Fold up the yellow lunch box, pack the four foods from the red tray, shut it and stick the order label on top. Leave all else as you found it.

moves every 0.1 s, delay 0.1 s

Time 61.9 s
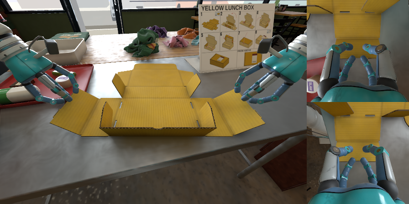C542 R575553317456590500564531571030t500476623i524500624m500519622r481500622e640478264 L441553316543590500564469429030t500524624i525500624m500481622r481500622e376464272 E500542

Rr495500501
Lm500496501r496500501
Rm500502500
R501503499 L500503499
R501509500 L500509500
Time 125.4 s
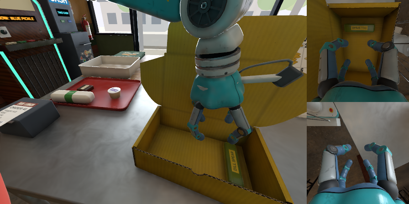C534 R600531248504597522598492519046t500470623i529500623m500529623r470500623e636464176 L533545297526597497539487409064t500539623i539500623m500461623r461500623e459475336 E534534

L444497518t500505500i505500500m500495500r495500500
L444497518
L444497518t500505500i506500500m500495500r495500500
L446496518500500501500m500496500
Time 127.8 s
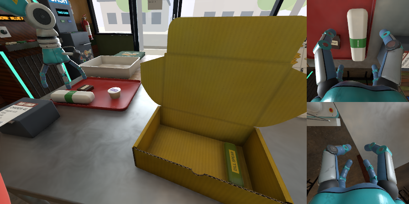C534 R600531248504597522598492519046t500470623i529500623m500529623r470500623e636464177 L416549364500600500562500422123t500568623i568500623m500432623r432500623e386454312 E534534

L500512499500499500500
L500526500e509510512
L500531500500499500500e510512513
L500528501501499500500e509512511
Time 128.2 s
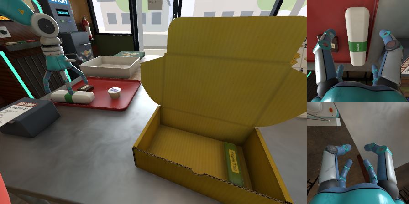C534 R600531248504597522598492519046t500470623i529500623m500529623r470500623e636464176 L416558364500600500563500422123t500568623i568500623m500432623r432500623e388458315 E534534

L499525499
L499519499500499500500
L500511499
hold
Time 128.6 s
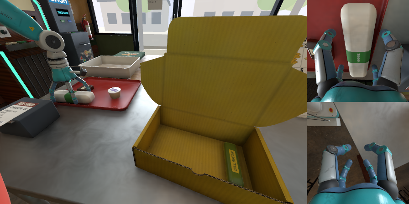C534 R600531248504597522598492519046t500470623i529500623m500529623r470500623e636464176 L416567364500600500564500423123t500568623i568500623m500432623r432500623e391462318 E534534

L500499499
Lt500495500i496500500m500503500r503500500
Lt500494500m500504500r504500500
Li496500500
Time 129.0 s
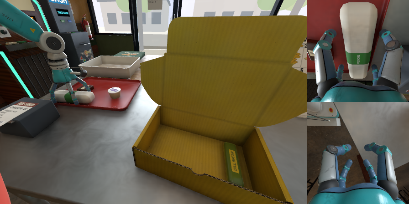C534 R600531248504597522598492519046t500470623i529500623m500529623r470500623e636464177 L416567364500600500564500423115t500563623i565500623m500435624r435500624e391462318 E534534

Lt500497500i496500500m500504500r504500500
Li496500500m500504500r504500500
Lt500499500i496500499
Lt500498500i496500500m500504500r504500500
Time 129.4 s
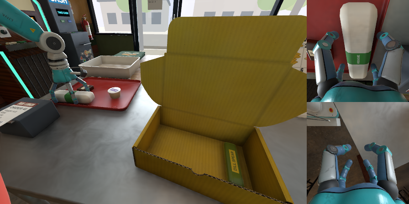C534 R600531248504597522598492519046t500470623i529500623m500529623r470500623e636464177 L416567364500600500564500423109t500561623i561500623m500439624r439500624e391462318 E534534

Lt500497500i496500500m500504500r504500500
Lt500497500i495500500
Lt500497500i495500500m500504500r504500500
Lt500497500i495500500m500504500r504500500
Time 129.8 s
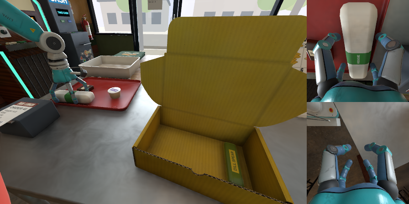C534 R600531248504597522598492519046t500470623i529500623m500529623r470500623e636464177 L416567364500600500564500423102t500558623i556500623m500442624r442500624e391462318 E534534

Lt500497500i495500500
Lt500497500i495500500m500504500r504500500
Lt500497500i495500500m500504500r504500500
Lt500497500i495500500m500504500r504500500
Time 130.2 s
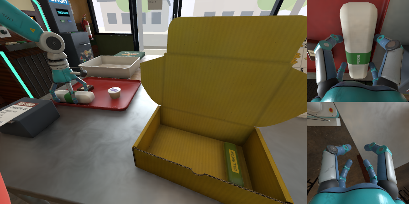C534 R600531248504597522598492519046t500470623i529500623m500529623r470500623e636464177 L416567364500600500564500423094t500554623i550500623m500447624r447500623e391462318 E534534

Lt500497500i495500500m500504500r504500500
Lt500496500i495500500m500504500r504500500
Li495500500m500504500r504500500
Lt500496500i495500500m500504500r504500500
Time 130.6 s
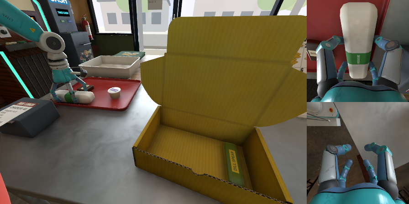C534 R600531248504597522598492519046t500470623i529500623m500529623r470500623e636464177 L416567364500600500564500423086t500550623i546500623m500451623r450500623e391462318 E534534

Lt500497500i501500500m500504500r499500500
Lt500496500i501500500m500505500r499500500
Lt500502500
Lt500498500i496500500m500503500r503500500
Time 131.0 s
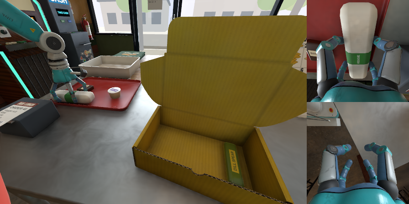C534 R600531248504597522598492519046t500470623i529500623m500529623r470500623e636464177 L416567364500600500564500423082t500549623i547500623m500454624r450500623e391462318 E534534

Lt500492500i487500499m500511499r512500499
Lt500485499i480500497m500518497r520500498
Lt500484498i478500496m500521496r522500497
hold
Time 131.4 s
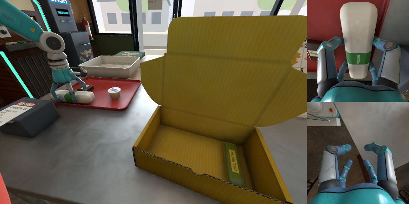C534 R600531248504597522598492519046t500470623i529500623m500529623r470500623e636464177 L416567364500600500564500423078t500547623i544500623m500456623r453500623e391462318 E534534

hold
hold
L500483500
L500468500
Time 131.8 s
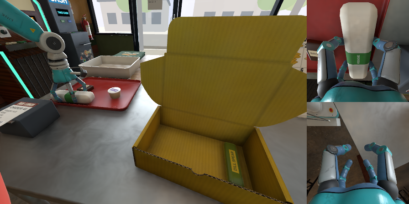C534 R600531248504597522598492519046t500470623i529500623m500529623r470500623e636464176 L416563364500600500564500423077t500547623i544500623m500456623r453500623e390461317 E534534

L503462497501500500500
L508465493501501500500
L518471487502502499500
L529478479503503498500
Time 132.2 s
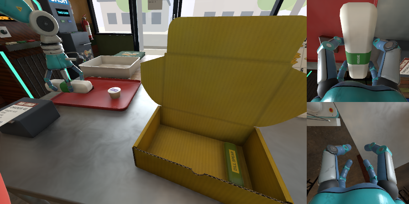C534 R600531248504597522598492519046t500470623i529500623m500529623r470500623e636464176 L420551361500600502563501422077t500547623i544500623m500456623r453500623e386454312 E534534

L541485470505505498500
L549489463506506498500
L554492461507506498500
L556494459507506498500
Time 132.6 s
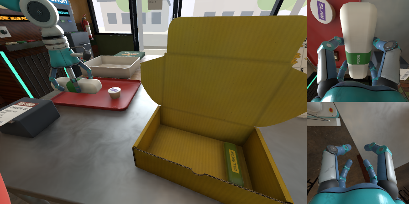C534 R600531248504597522598492519046t500470623i529500623m500529623r470500623e636464177 L440546347503599510556507417077t500547623i544500623m500456623r453500623e386452311 E534534

L556494459506506498500e517507520
L556493458506506497500e526509526
L555493460506505497500
L553494461506505498500
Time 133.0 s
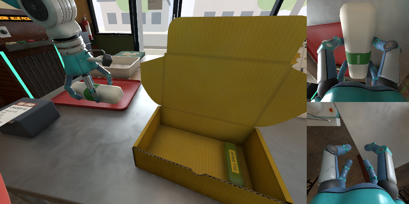C534 R600531248504597522598492519046t500470623i529500623m500529623r470500623e636464177 L464544329508598519549513414077t500547623i544500623m500456623r453500623e396457322 E534534

L537496473504503499500
L520497487502502499500e525505513
L514498491e528486511
L511498491500501499500e537467510
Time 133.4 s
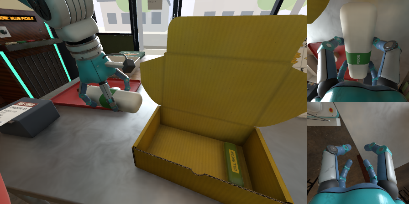C534 R600531248504597522598492519046t500470623i529500623m500529623r470500623e636464176 L477543321509597523546517413077t500547623i544500623m500456623r453500623e411458330 E534534

L509497494501501499500e540462506
L508497495e536472503
L508497494501500500500e530481503
L509497493501501500500e527489502
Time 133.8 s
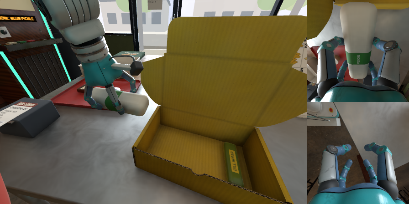C534 R600531248504597522598492519046t500470623i529500623m500529623r470500623e636464176 L480543319510596525545518413077t500547623i544500623m500456623r453500623e426446333 E534534

L510497493e522494502
L510497493501501500500e519498502
L512497493e522500501
L529496486502501500500e541502503
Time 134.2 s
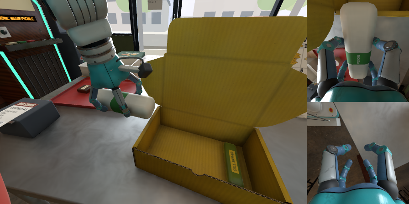C534 R600531248504597522598492519046t500470623i529500623m500529623r470500623e636464177 L485543316510596526544519412077t500547623i544500623m500456623r453500623e435444334 E534534

L550495480503502500500e564503501
L560495479502502500500e569503495
L562496481e564503489
L558498485e555505486
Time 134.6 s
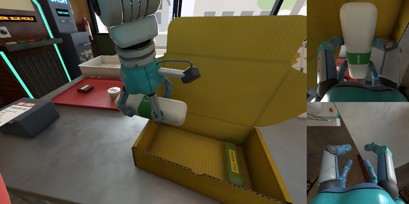C534 R600531248504597522598492519046t500470623i529500623m500529623r470500623e636464176 L509541308510595529542522412077t500547623i544500623m500456623r453500623e463445332 E534534

L552502489e545508486
L542510493i479501496m501520496r520501497
L530519497i479501496m501520496r520501497
L518527501i479501496m501520496r520501497
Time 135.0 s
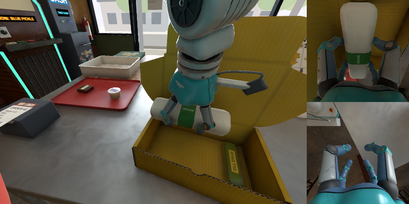C534 R600531248504597522598492519046t500470623i529500623m500529623r470500623e636464177 L529548305510595529542522412077t500547623i544500623m500456623r453500623e479451327 E534534

L508533504i479501496m501520496r520501497
L503534504i479501496m501520496r520501497
L501530504i479501496m501520496r520501497
L500523502i480502496m501519496r520501497
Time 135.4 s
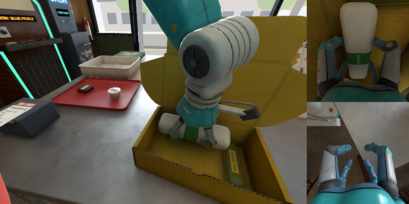C534 R600531248504597522598492519046t500470623i529500623m500529623r470500623e636464176 L531563307511595528542522412077t500547623i544500623m500456623r453500623e482463327 E534534

L499517500t500489499i483501497m501516498r516501498
L499509499t500496500i494500500m500506500r506500500
Lt500501500i501500500m500499500r499500500
Lt500502500i502500500m500498500r498500500
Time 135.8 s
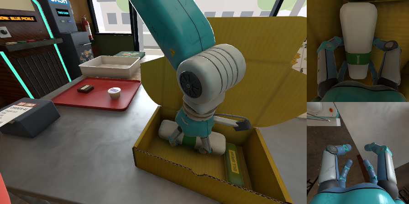C534 R600531248504597522598492519046t500470623i529500623m500529623r470500623e636464177 L531566307511595529542522412080t500548623i545500623m500454623r452500623e483467327 E534534

Lt500503500i503500500m500498500r496500500
Lt500504500i503500500m500497500r496500500
Lt500512500i513500500m500487500r488500500
Li516500499m500484499r489500500
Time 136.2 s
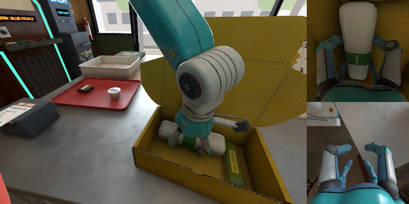C534 R600531248504597522598492519046t500470623i529500623m500529623r470500623e636464177 L531567307511595528542522412089t500553623i550500624m500450624r447500623e483468327 E534534

Lt500508500i515500499m500486499
Lt500502500i512500498m500491499r498500500
Lt500499500m500495499
hold
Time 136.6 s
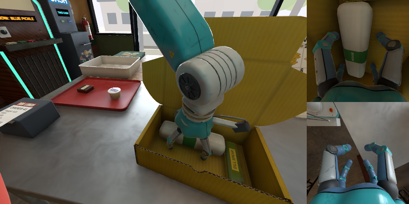C534 R600531248504597522598492519046t500470623i529500623m500529623r470500623e636464177 L531567307511595528542522412110t500560623i562500623m500437623r440500623e483468327 E534534

Lm500502500
hold
Li503500499m500504500
Li502500500
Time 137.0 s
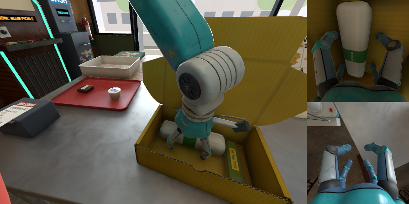C534 R600531248504597522598492519046t500470623i529500623m500529623r470500623e636464177 L531566307511595528542522412108t500559623i563500623m500437623r440500623e483468327 E534534

Lm500504501
L500497500i501500500
L499484498m500503501e501486500
L498468496i500500499m500503501
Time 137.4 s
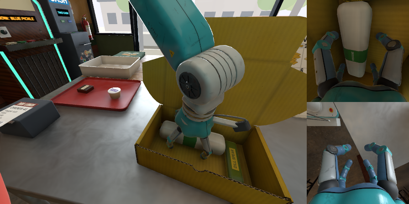C534 R600531248504597522598492519046t500470623i529500623m500529623r470500623e636464176 L531562306511595529542522412105t500559623i563500623m500441623r440500623e483465327 E534534

L495462496i498500500
L490464497t500499500i496500500m500501500r501500500
L479471501t500497500i494500501m500504500r505500500
L468477504t500499500i496500501m500501500r502500500
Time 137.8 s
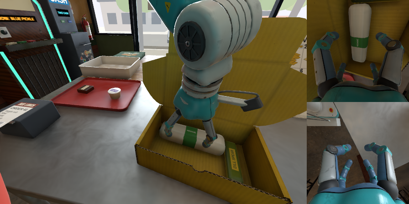C534 R600532248504597522598492519046t500470623i529500623m500529623r470500623e636464177 L526550306511595529542522412102t500558623i560500623m500443624r441500623e477454329 E534534

L455484508t500497500i493500501m500505500r505500500e463482511
L445489512t500499500i498500500m500501500r502500500e453485512
L441493515i496500500m500503500r504500500e445489512
L441494518t500493500i490500500m500510500r511500500e438491509
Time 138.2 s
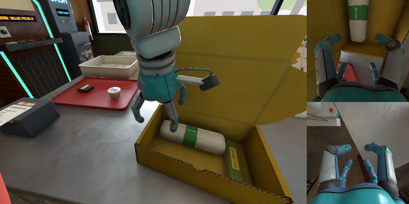C534 R600531248504597522598492519046t500470623i529500623m500529623r470500623e636464176 L504544311511595529542522412098t500556623i555500623m500445624r445500623e457446334 E534534

L446496526498499501500t500500501i499500500m500501500r501500500e432490503
L454497536495498502500t500495500i493500500m500507500r507500500e429492496
L462499546494498502500t500499500i502500500m500497500r497500500e430500491
L467500553493497503500i500500499m500499500r499500500e439508489
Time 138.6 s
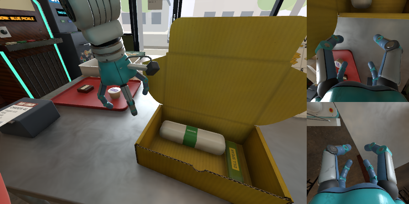C534 R600531248504597522598492519046t500470623i529500623m500529623r470500623e636464177 L483543326509597523543517411088t500552623i549500624m500451624r451500623e426444333 E534534

L469502557492497504500t500499500i497500500m500502500r503500500e458507490
L471504559491497503500t500497500i499500500m500501500r501500500
L472506558492497503500t500496500i495500500m500505500r505500500
L472506559492497503500t500498500i499500500m500501500r501500500
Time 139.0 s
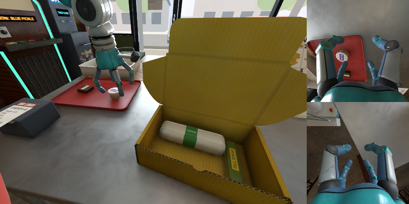C534 R600531248504597522598492519046t500470623i529500623m500529623r470500623e636464177 L470546351504599511548507412085t500550623i548500623m500451624r451500623e414447329 E534534

L472507558492497503500t500498500i496500500m500503500r504500500
L473507555492497503500t500493500i489500499m500511499r511500499
L483504535495499502500t500499500i498500500m500502500r502500500
Li503500500m500498500r497500500
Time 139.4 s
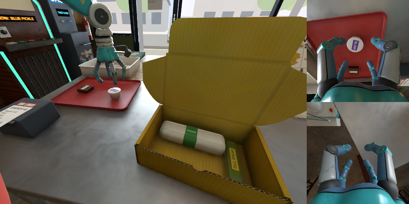C534 R600531248504597522598492519046t500470623i529500623m500529623r470500623e636464176 L460549373501600499551499414073t500545623i541500623m500458623r459500623e416454332 E534534

Lm500494500
hold
L499500500
L499511501500501500500
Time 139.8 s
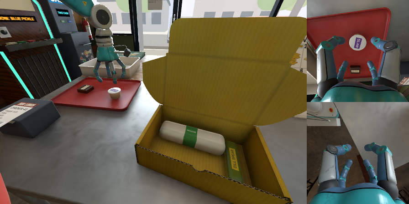C534 R600531248504597522598492519046t500470623i529500623m500529623r470500623e636464177 L460549373500600500551500414081t500548623i547500623m500453623r453500623e416454332 E534534

L499524501500502500500
L499531500500503500500
L499531500500503500500
L499526500500502500500e511516505
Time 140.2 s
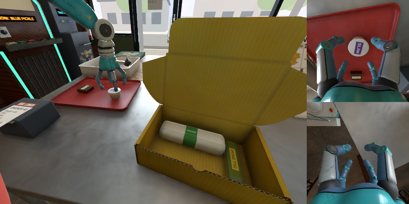C534 R600531248504597522598492519046t500470623i529500623m500529623r470500623e636464176 L460562374500600499547499412082t500548623i547500623m500452623r452500623e420461334 E534534

L499520500
L500511499501501500500
L500503499
L499499499500500500500
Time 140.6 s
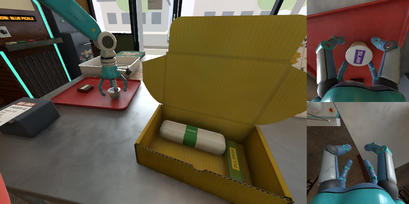C534 R600531248504597522598492519046t500470623i529500623m500529623r470500623e636464176 L460567374500600500546500411082t500548623i547500623m500452623r452500623e422464335 E534534

Lt500497500i497500500m500503500r503500500
Lt500495500i495500500m500505500r505500500
L500498500
Lt500495500i495500500m500505500r505500500
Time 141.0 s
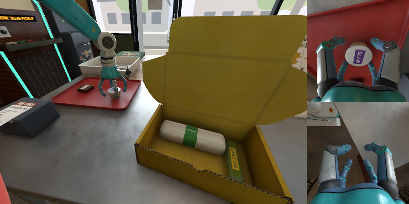C534 R600531248504597522598492519046t500470623i529500623m500529623r470500623e636464176 L460567374500600500546500411074t500544623i544500623m500456623r456500623e422464335 E534534

Lt500495500i495500500m500505500r505500500
Lt500495500i495500500m500505500r505500500
Lt500495500i495500500m500505500r505500500
Lt500495500i495500500m500505500r505500500
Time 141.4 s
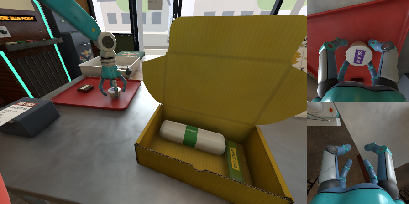C534 R600531248504597522598492519046t500470623i529500623m500529623r470500623e636464176 L460567374500600500546500411064t500538623i539500623m500461623r461500623e422464335 E534534

Lt500495500i495500500m500505500r505500500
Lt500494500i495500500m500505500r505500500
Lt500494500i495500500m500506500r506500500
Lt500494500i495500500m500506500r506500500
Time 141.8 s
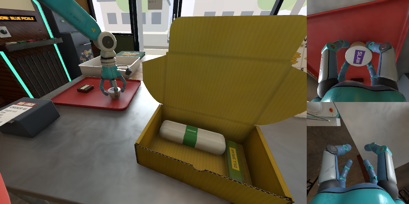C534 R600531248504597522598492519046t500470623i529500623m500529623r470500623e636464176 L460567374500600500546500411052t500532623i533500623m500466623r466500623e422464335 E534534

Lt500494500i495500500m500506500r506500500
Lt500499500i495500500m500501500r501500500
Lt500496499i496500499m500505499r504500499
Lt500493497i492500497m500510497r510500497
Lt500489496i487500495m500516495r516500495
Lt500489496i486500495m500516494
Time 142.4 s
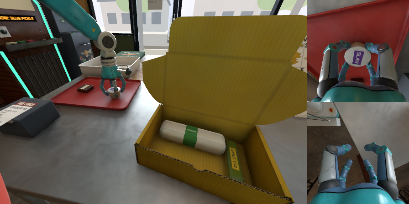C534 R600531248504597522598492519046t500470623i529500623m500529623r470500623e636464176 L460567374500600500546500411047t500529623i530500623m500468624r469500623e422464335 E534534

Li487500496r515500495
hold
Lm500515495
hold
hold
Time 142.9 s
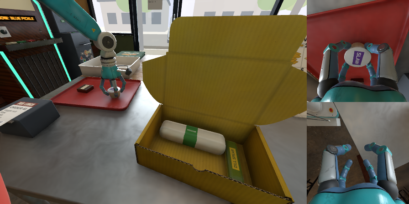C534 R600531248504597522598492519046t500470623i529500623m500529623r470500623e636464176 L460567374500600500546500411047t500529623i530500623m500469623r469500623e422464335 E534534

L500483499
L500468499
L502463496
L504466491
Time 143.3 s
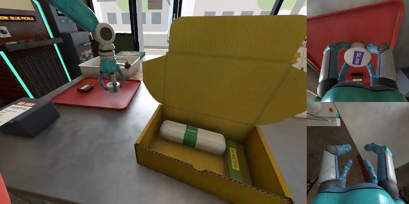C534 R600531248504597522598492519046t500470623i529500623m500529623r470500623e636464177 L460557373500600500546500411047t500529623i530500623m500469623r469500623e419458334 E534534

L508471481500501500500
L514476469e495479494
L520482456500501500500
L525486447500502500500
